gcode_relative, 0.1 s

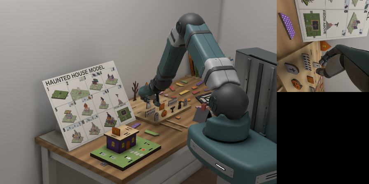R -69 -681 889, -57 -38 -73, 54 -84 1, 17, tips 15 31 125, 21 63 125, 4 62 126. Base. Camera 869 909 1620, -45 -82 -35, -88 47 3

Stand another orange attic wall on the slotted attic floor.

G91 G1 X-19.8 Y-8.8 Z-4.6 A-0.2 B0.1 C-1.6 S16.4
